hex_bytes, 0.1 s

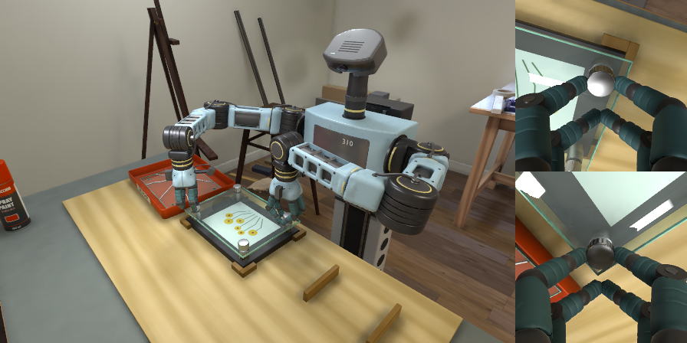R -223 530 794, 0 100 1, 9 1 -100, 21, tips 18 -19 131, 19 18 131, -19 6 127, -19 -5 127. L 66 529 716, 0 100 0, 85 0 -53, 21, tips 19 19 130, 19 -19 131, -19 -6 126, -19 5 126. Base. Camera 613, -1 47 88, 100 2 0

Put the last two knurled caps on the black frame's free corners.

80080B7FF7E77F57E8F0B7FF79382A7F38A88698008488268007B98268078007F68007EB7D3F0280186C8288007668518007C781D80084581D800800800
